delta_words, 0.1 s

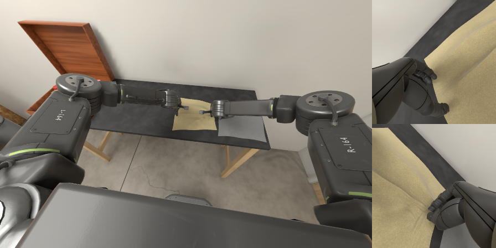R 151 571 458, 1 100 3, 15 -3 99, 0, tips 12 36 102, 16 47 105, 3 50 105, -11 43 102, -23 44 92. L -47 561 488, 0 100 -1, -16 -1 -99, 51, tips 13 -8 104, 18 -71 105, 3 -71 105, -11 -71 102, -23 -73 92. Base. Head 8 55. Camera 1423, 0 82 57, 100 0 0

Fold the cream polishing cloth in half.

R right 1 down 4 near 1 tipaway 0t504522489i500484493m501491497r500501500l500501500 L right 3 down 1 close 1t500500500i500499500m500500500r500500500l501500500 B500500500
